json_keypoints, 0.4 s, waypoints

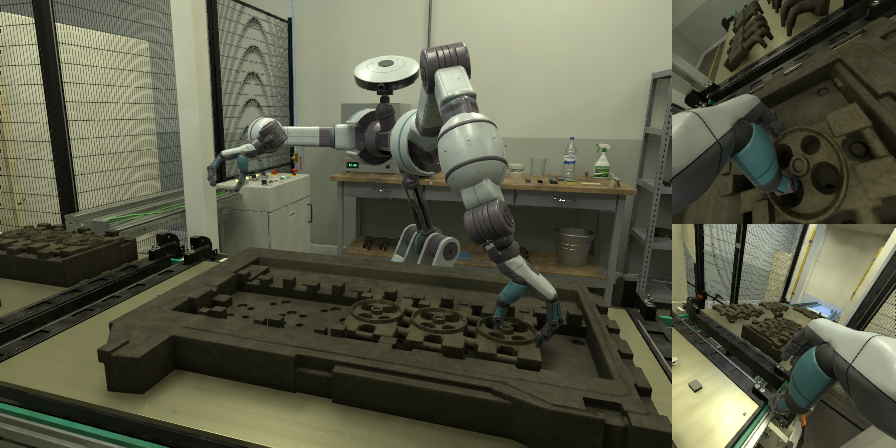R 709 -90 1160, 35 13 -93, 87 -41 27, 65, tips 22 15 153, 29 101 154, 5 101 155. L 314 922 946, 13 -6 -99, 79 -59 14, 64, tips 17 -8 153, 30 -90 154, 6 -95 153. Camera 1096 1595 1411, -43 -87 -23, -90 44 0
{"right": {"points": [667.2, -105.9, 1271.0, 671.8, -72.6, 1148.1, 745.9, -107.7, 1170.9], "thumb": [21.6, 15.2, 153.1], "index": [29.5, 100.8, 154.5], "middle": [5.5, 100.7, 154.6]}, "left": {"points": [298.9, 929.3, 1064.4, 347.5, 897.1, 951.4, 281.1, 946.8, 939.8], "thumb": [17.2, -8.4, 152.9], "index": [29.9, -90.2, 153.6], "middle": [5.7, -94.9, 153.4]}}

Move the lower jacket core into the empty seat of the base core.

{"right": {"points": [665.7, -105.6, 1271.2, 670.3, -72.3, 1148.3, 744.5, -107.4, 1171.1], "thumb": [22.5, 15.9, 153.0], "index": [29.5, 101.2, 154.5], "middle": [5.5, 101.0, 154.6]}, "left": {"points": [266.2, 961.2, 1068.2, 308.2, 933.3, 954.1, 253.9, 974.3, 944.7], "thumb": [23.9, -38.4, 150.0], "index": [29.3, -79.1, 151.0], "middle": [6.2, -89.5, 152.7]}}
